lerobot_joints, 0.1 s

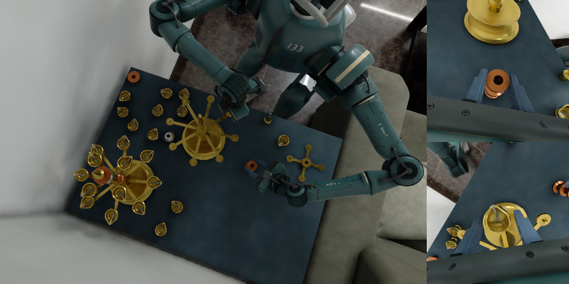R joints 104 8 -86 100 -75 94 -75, 352 46 182, 0 -1 -100, 21 98 -1, 54. L joints 94 76 -110 109 -44 51 -77, 410 227 74, 7 -76 -65, -100 -9 0, 36. Torso joints 238. Base. Camera 596 225 1120, -13 -15 -98, -74 68 0
{"right_j1.pos": 103.6, "right_j2.pos": 7.9, "right_j3.pos": -85.9, "right_j4.pos": 100.4, "right_j5.pos": -75.5, "right_j6.pos": 93.9, "right_j7.pos": -74.6, "right_grip.pos": 49, "left_j1.pos": 93.8, "left_j2.pos": 76.0, "left_j3.pos": -110.2, "left_j4.pos": 108.5, "left_j5.pos": -43.8, "left_j6.pos": 50.9, "left_j7.pos": -77.4, "left_grip.pos": 32, "t1.pos": 238.3, "forward.pos": 0.0, "left.pos": 0.0, "turn_left.pos": 0.0}

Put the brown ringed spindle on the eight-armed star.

{"right_j1.pos": 106.8, "right_j2.pos": 8.5, "right_j3.pos": -84.9, "right_j4.pos": 99.0, "right_j5.pos": -72.1, "right_j6.pos": 95.2, "right_j7.pos": -71.5, "right_grip.pos": 49, "left_j1.pos": 97.4, "left_j2.pos": 76.6, "left_j3.pos": -108.4, "left_j4.pos": 110.0, "left_j5.pos": -44.4, "left_j6.pos": 53.7, "left_j7.pos": -72.6, "left_grip.pos": 0, "t1.pos": 238.0, "forward.pos": -0.2, "left.pos": -0.1, "turn_left.pos": 0.0}
